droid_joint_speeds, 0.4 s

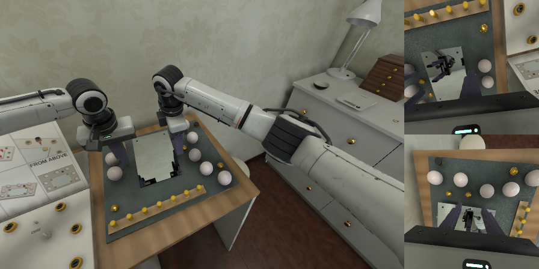R joints 71 1 -64 60 -124 96 130, 575 -4 896, 12 2 -99, -97 -19 -12, 60. L joints 90 34 -98 90 84 -80 68, 532 170 899, 12 2 -99, -19 98 0, 0. Torso joints 372. Base. Head -11 44. Camera 151 -15 1345, 71 -14 -70, -19 -98 0

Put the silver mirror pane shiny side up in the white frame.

[-0.03, 0.03, 0.00, 0.03, 0.00, -0.03, 0.00, 0.53, -0.02, -0.03, 0.00, -0.03, -0.03, 0.03, 0.01, 1.00, 0.000, 0.000, 0.000, 0.000, 0.00, 0.00]
